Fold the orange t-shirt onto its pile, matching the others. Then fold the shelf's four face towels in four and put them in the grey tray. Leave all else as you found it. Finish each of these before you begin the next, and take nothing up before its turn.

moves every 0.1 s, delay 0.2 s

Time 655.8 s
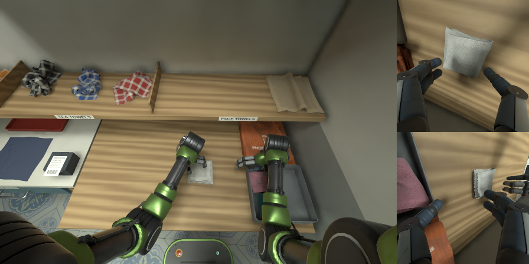C555 R553708343442582500418442501078t500452646i512547647m488547647e555657258 L489712348533594508407534489078t500548646i512453647m488453647e451655265 E500554

R468507505501500491500 L457486492502485489500
R466509506500500490500 L459485492504483488500
R463511507500500489500 L461484491505482488500
R461514508500500489500 L463483492506481487500
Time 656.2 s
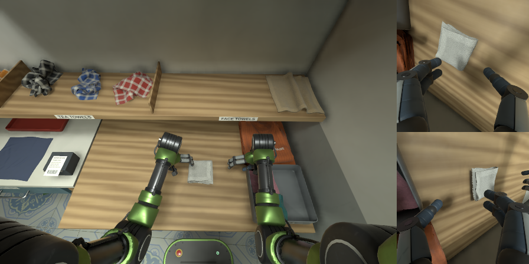C555 R544710345450586501414450501078t500452646i512547647m488547647e553657259 L475708346543589514414545475078t500548646i512453647m488453647e445657257 E500554

R459516509500500488500 L466483492506481487500
R459518508500500488500 L470482493507480487500
R460519506500500488500 L474481494507480487500
R462519504500500488500 L479480495508481487500
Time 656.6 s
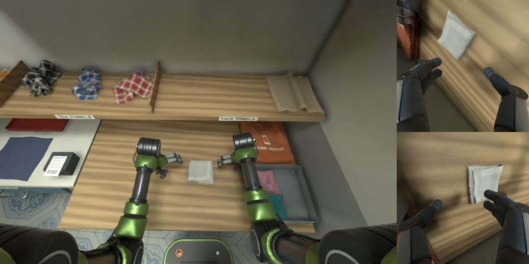C555 R532715348461592500408461501078t500452646i512547647m488547647e549656263 L463702344551581529428559462078t500548646i512453647m488453647e442658248 E500554

R464519503501500489500 L483479497509481488500
R467519502501500489500 L487478498511481489500
R469518502501500490500 L490477499511482489500
R473517501500500491500 L493477500511483490500
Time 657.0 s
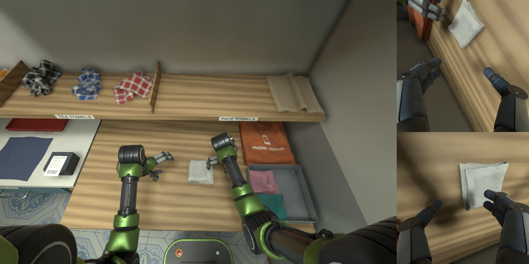C555 R521721350472596500404472501078t500452646i512547647m488547647e545654268 L457697343554572545444570455078t500548646i512453647m488453647e442658241 E500554

R477515500500500492500 L495479501509485492500
R483512500500500494500 L497483501507488494500
R487510499500500495500 L499487501505492495500
L500492500504495497500
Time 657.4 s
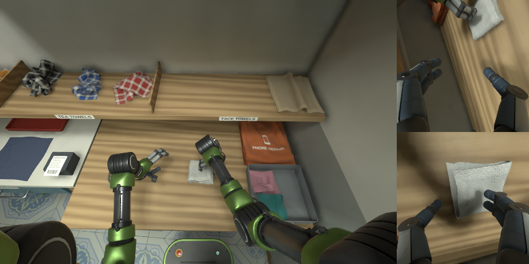C555 R512727351484599500401484501078t500452646i512547647m488547647e538651274 L454689344550558564463581455078t500548646i512453647m488453647e444657231 E500554

hold
L501498499501499499500
hold
hold
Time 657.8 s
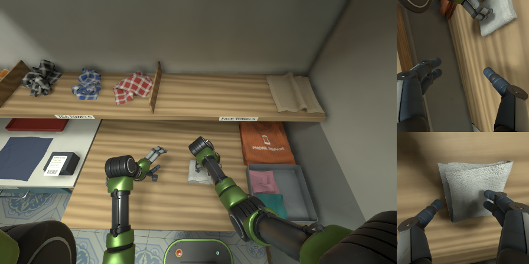C555 R509729351487599500401487501078t500452646i512547647m488547647e536651276 L454686345548554569469584456078t500548646i512453647m488453647e444657229 E500554

hold
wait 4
R500503499t500498500i500502500m500502500
R500507500
R500510500m500502500
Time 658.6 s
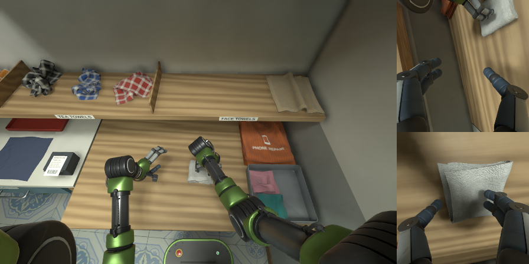C555 R509729351487599500401487501078t500452646i512547647m488547647e536650276 L454686345548554569469584456078t500548646i512453647m488453647e444657230 E500554

R500511500
R501511499
R501510499
R501508499
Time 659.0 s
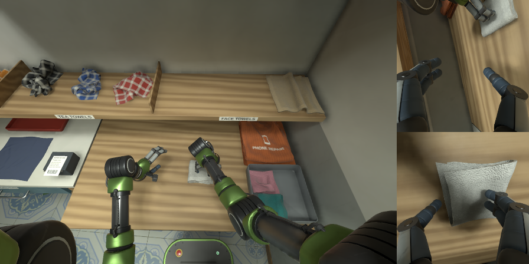C555 R509732351487599500401487501081t500451646i512548647m488548647e536650277 L454686345548554569469584456078t500548646i512453647m488453647e444657230 E500554

R500506499
R500504499
R500503499
hold
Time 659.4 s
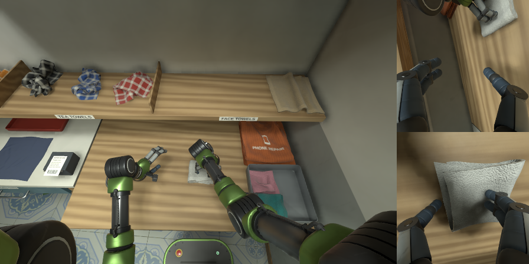C555 R509735351487599500401487501081t500450646i512548647m488549647e535649278 L454686345548554569469584456078t500548646i512453647m488453647e444657230 E500554

hold
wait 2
R501501499i500501500 L501499499
R501502499
Rm500501500
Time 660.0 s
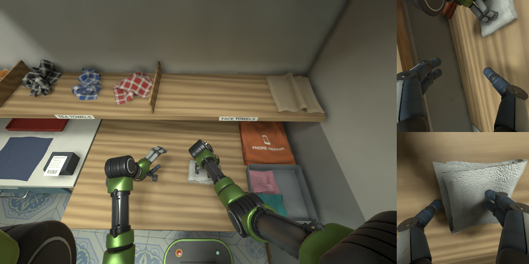C555 R509736351487599500401487501081t500450646i512548647m488548647e535649278 L454686345548554569469584456078t500548646i512453647m488453647e444657230 E500554

R500501499
R500501499
R500501499
R500502499
hold
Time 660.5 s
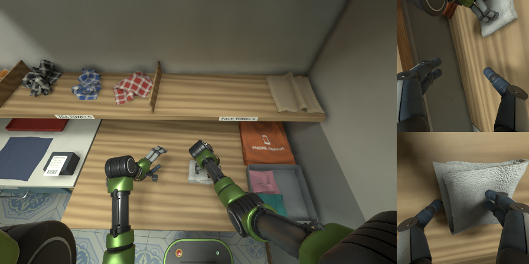C555 R509737351487599500401487501082t500450646i512549647m488549647e535649278 L454686345548554569469584456078t500548646i512453647m488453647e444657230 E500554

hold
R500502499
hold
Rt500499500
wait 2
R499502499t500505500i500495500m500495500
R497502499500500501500
R496502499i500495500m500495500
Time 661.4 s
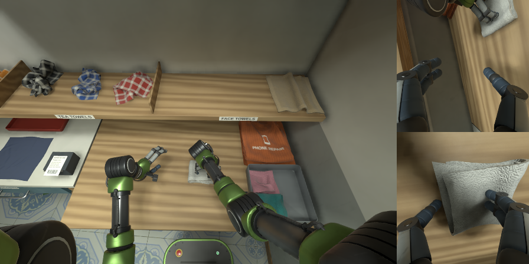C555 R509737351487599500401487501081t500450645i512548647m488549647e535649279 L454686345548554569469584456078t500548646i512453647m488453647e444657230 E500554

R496502499500500502500t500505500i500495500m500495500
R496502499t500505500i500495500m500495500
R496502499500500502500t500505500i500495500m500495500
R496502499t500505500i500495500m500495500
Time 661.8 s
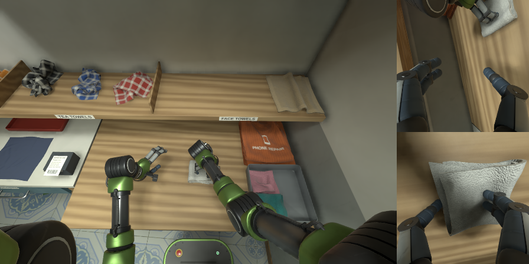C555 R508737351486599500401486501072t500455645i512543646m488544646e535649279 L454686345548554569469584456078t500548646i512453647m488453647e444657230 E500554

R496502499500500502500t500505500i500495500m500495500
R496502499500500502500t500506500i500495500m500495500
R496502498500500503500i500495500m500495500
R496502498500500503500t500505500i500495500m500495500
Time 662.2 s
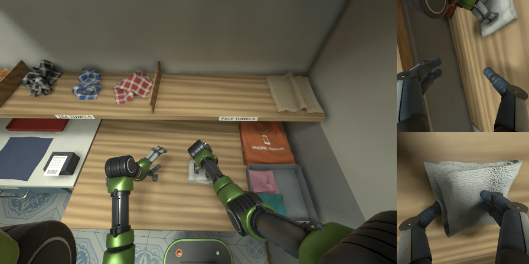C555 R506737352484599500401484501063t500459645i512538646m488538646e534649279 L454686345548554569469584456078t500548646i512453647m488453647e444657230 E500554

R496502498500500503500t500505500i500495500m500495500
R496502498500500503500t500505501i500495501m500495501
R496502499500500504500t500505501i500496501m500496501
R496503499499500504500t500505500i500495500m500496500
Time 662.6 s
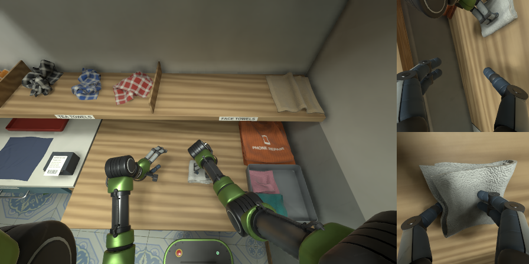C555 R505737352481598501402481501053t500463645i512533646m488533646e534649279 L454686345548554569469584456078t500548646i512453647m488453647e444657230 E500554

R496503499499500505500t500505500i500495500m500495500
R496502498500500505500t500505500i500495500m500495500
R496502498500500505500i500495500m500495500
R496502498500500506500t500505500i500495500m500495500
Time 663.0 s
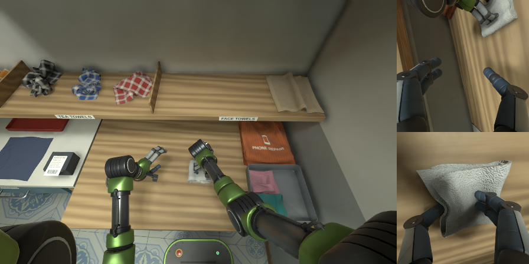C555 R503736352477597500403477501045t500467645i512528647m488528647e535649279 L454686345548554569469584456078t500548646i512453647m488453647e444657230 E500554

R496502498500500507500i500495500m500495500
R496502498500500508500t500504500i500495500m500495500
R496502498500500509500t500504500i500495500m500495500
R497502499500500509500t500504501i500495500m500495500
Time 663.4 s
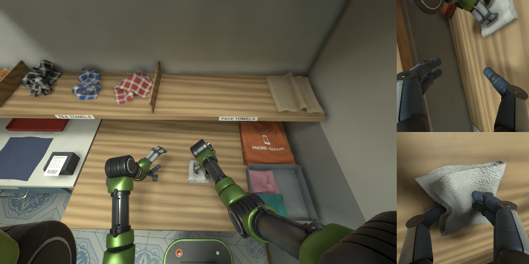C555 R502736351471596500404471501036t500471645i512523647m488523647e536650278 L454686345548554569469584456078t500548646i512453647m488453647e444657230 E500554

R497502499500500510500t500504501i500495500m500495500
R498502499500500508500t500504501i500495500m500495500
Rt500504500i500494500m500494500
R499502498t500505500i500494499
